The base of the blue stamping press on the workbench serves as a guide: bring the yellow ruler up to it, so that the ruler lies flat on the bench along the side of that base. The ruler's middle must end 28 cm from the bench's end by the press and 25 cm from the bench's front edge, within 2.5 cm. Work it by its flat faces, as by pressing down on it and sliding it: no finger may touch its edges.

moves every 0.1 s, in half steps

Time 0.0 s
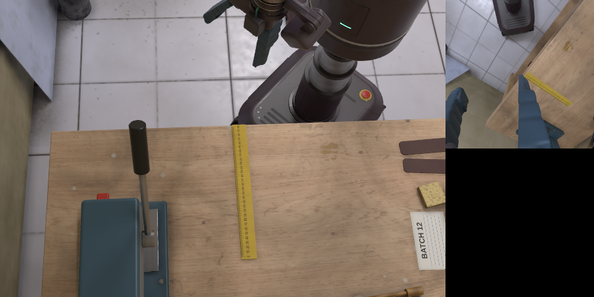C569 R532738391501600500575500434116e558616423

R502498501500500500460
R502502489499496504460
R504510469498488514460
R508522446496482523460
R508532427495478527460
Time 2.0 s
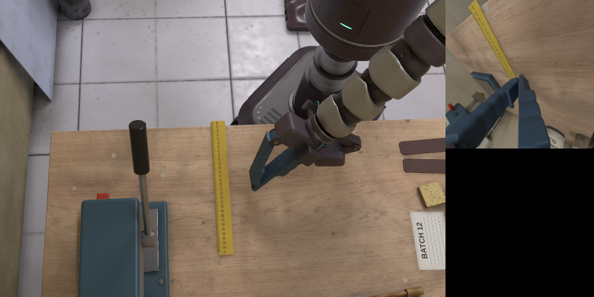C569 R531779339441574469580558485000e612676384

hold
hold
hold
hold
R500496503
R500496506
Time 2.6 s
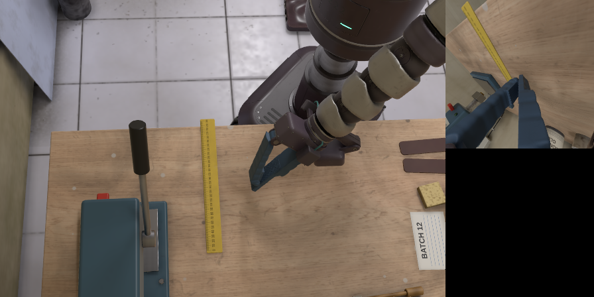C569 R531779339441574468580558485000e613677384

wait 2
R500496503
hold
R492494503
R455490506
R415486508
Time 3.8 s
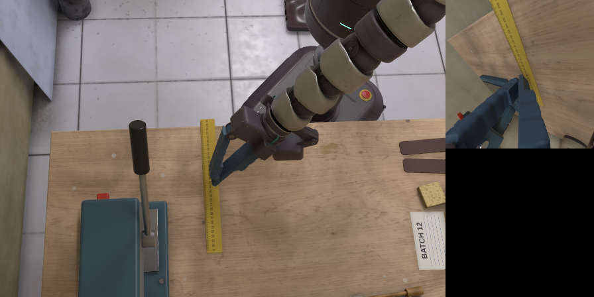C569 R510778341441574469580557485000e592675383

hold
R500496503
hold
hold
R499494502
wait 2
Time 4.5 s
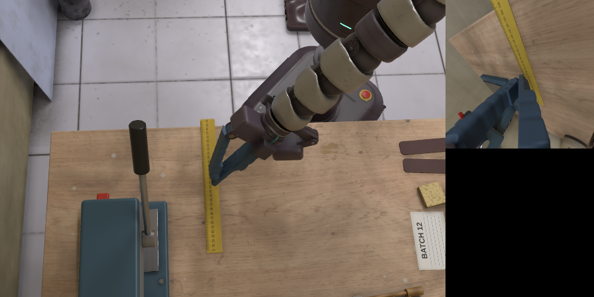C569 R510778341441574468580558485000e592675384

hold
R500504500
R499512502
R497516503498500499500
R497514500
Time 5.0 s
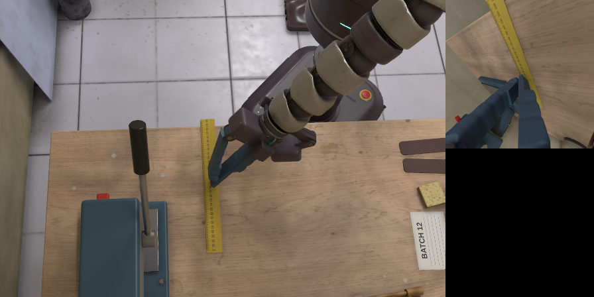C569 R509781341442575468581557485000e590677384

R498516499e486510495
R501518498e482508490
R500524503500500500500e478512489
R495528506e481522494
Re487506494
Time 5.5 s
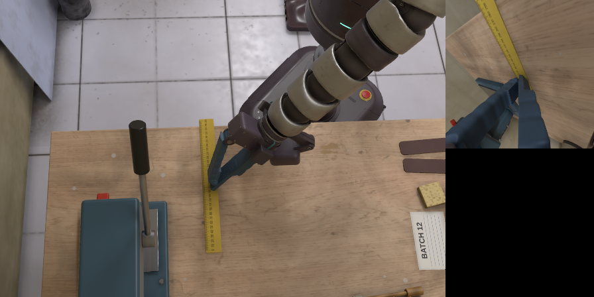C569 R508784341441574468580558485000e589679383

hold
R500502503
R500500494
R492498482498500499500e462486480
R484498473e446480474
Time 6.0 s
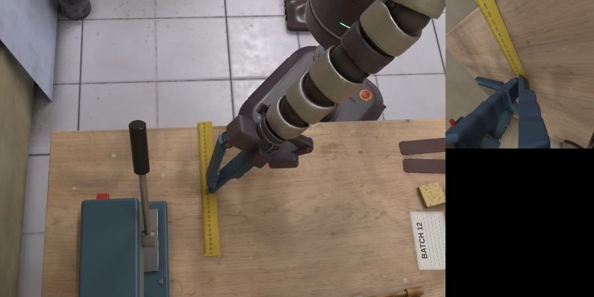C569 R507784339441574468580557485000e585677380

R477498466e432480472
R469496454e428490476
R462496443e428500476
R460496433e435510477
R457494425496500502500e442520475
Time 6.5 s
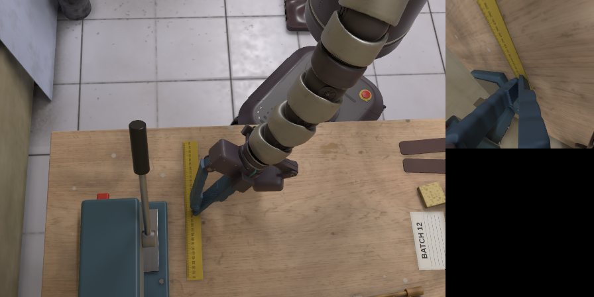C569 R499785325442575470581557485000e566674374

R454492422
R457492433
R464492444
R475492459496500505500
R486494477
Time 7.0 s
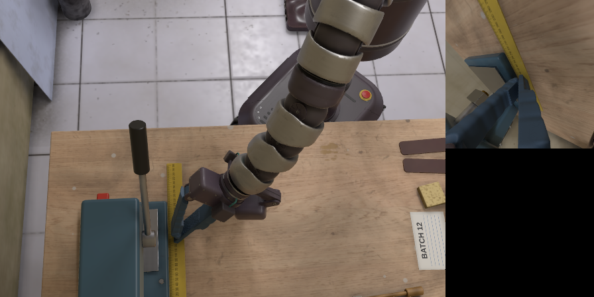C569 R490785312441575470581557484000e557680368

R491494486
hold
hold
hold
hold
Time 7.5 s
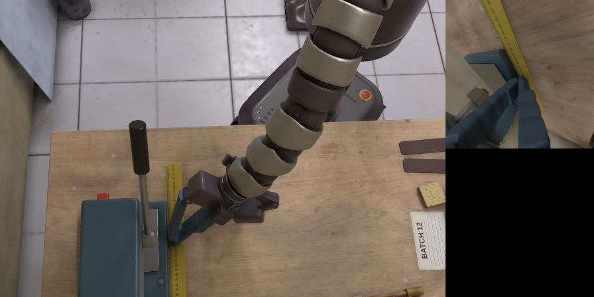C569 R490785311440574469580558484000e557681368

R499480502
R503464503
R523446504
R547434507500500500540
R571428510500500500540
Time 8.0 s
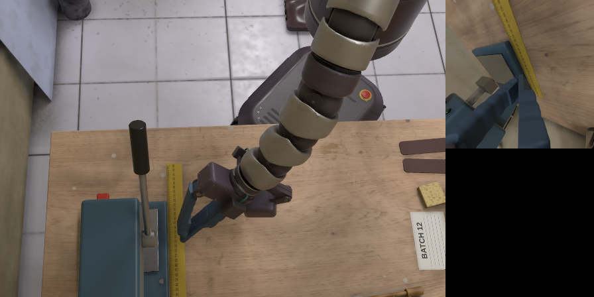C569 R496773311440574468580558484001e561671370

R587434510501500498540
R593444510501502498540e577442504
R596452510501502498540e582452500
R581464510501502498540
R563472505501500498540
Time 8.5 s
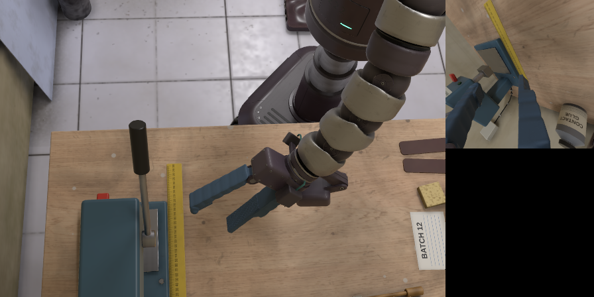C569 R519760313440573468580558483095e582656372

R536486505503500497531
R513498503
hold
hold
hold
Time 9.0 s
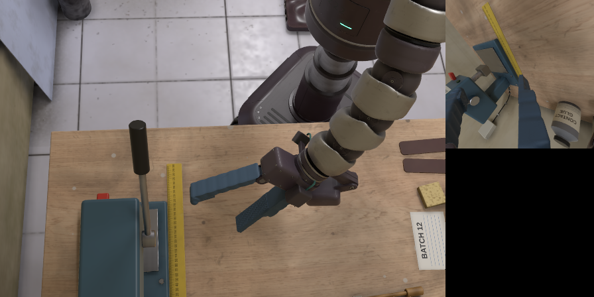C569 R522759313441574469580557484116e584654372

hold
hold
hold
hold
hold
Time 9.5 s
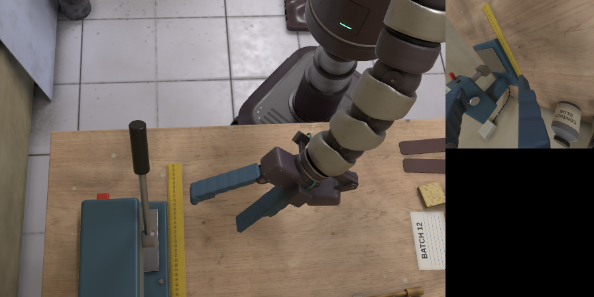C569 R522759313441574469580557484116e584654372

hold
hold
hold
hold
hold
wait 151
done
